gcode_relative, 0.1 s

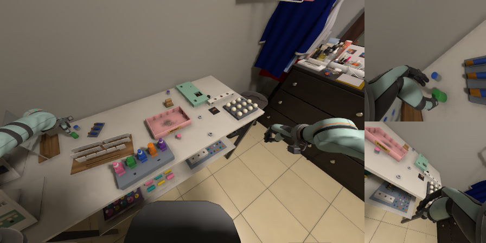R 380 -358 182, 0 0 -100, 98 17 0, 0, tips 13 43 102, 22 40 103, 4 36 100. L 518 635 70, 0 0 -100, -73 -69 0, 40, tips 13 -13 104, 20 -66 105, 5 -66 105. Base. Head 0 45. Camera 113 0 616, 65 0 -76, 0 -100 0

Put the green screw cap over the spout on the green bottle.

T2 G91 G1 X-0.7 Y0.2 Z-7.8 A0.0 B0.0 C0.0 S40.3
